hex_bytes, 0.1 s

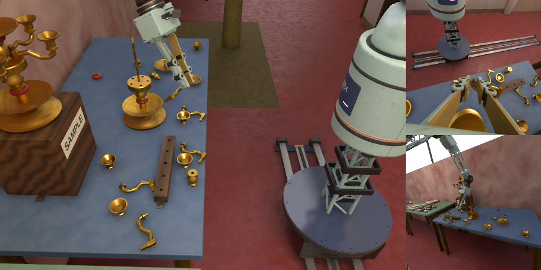R -62 573 919, 41 87 -28, -43 -8 -90, 21. Base. Camera 784, 0 67 74, 100 0 0

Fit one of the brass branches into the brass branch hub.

8287827C972B8CD92CFF9800800800
